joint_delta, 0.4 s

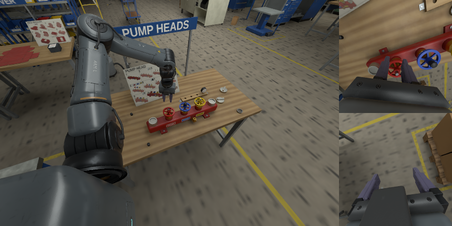R joints -29 18 -14 131 6 -71 17, 349 -219 848, 48 0 -88, 0 -100 0, 94. L joints 2 115 -31 101 -57 19 -13, 317 624 1022, 0 -1 -100, 92 -39 1, 34. Torso joints 467. Base. Head 75 52. Camera 180 73 1594, 16 60 -78, 96 -26 0

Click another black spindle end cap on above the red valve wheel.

R501502498499502500501500 L617553231535639497443500 B500500500 E500500
